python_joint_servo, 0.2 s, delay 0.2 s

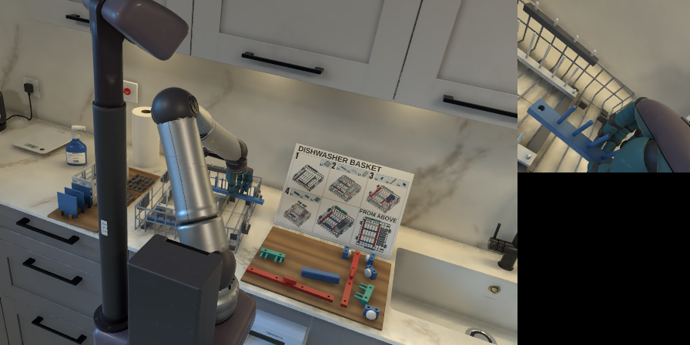R joints -54 35 -49 105 63 20 -44, 577 142 141, 2 -1 -100, 99 14 2, 13, tips 16 31 125, 21 59 125, 5 58 125, -13 56 122, -28 54 110. Torso joints 785. Base. Camera -632 -269 900, 85 23 -47, 33 -94 13
arm.servo_j([-0.938, 0.605, -0.863, 1.841, 1.107, 0.357, -0.770])
arm.gripper.move(0.013)
arm.move_thumb(0.016, 0.031, 0.125)
arm.move_index(0.021, 0.059, 0.125)
arm.move_middle(0.005, 0.058, 0.125)
arm.move_ring(-0.013, 0.056, 0.122)
arm.move_little(-0.028, 0.054, 0.110)
torso.move(0.785)
base.move(0.000, 0.000, 0.000)

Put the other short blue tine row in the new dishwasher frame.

arm.servo_j([-1.098, 0.872, -0.929, 1.533, 1.021, 0.468, -0.415])
arm.gripper.move(0.000)
arm.move_thumb(0.015, 0.050, 0.119)
arm.move_index(0.021, 0.049, 0.122)
arm.move_middle(0.005, 0.053, 0.123)
arm.move_ring(-0.012, 0.053, 0.120)
arm.move_little(-0.027, 0.054, 0.110)
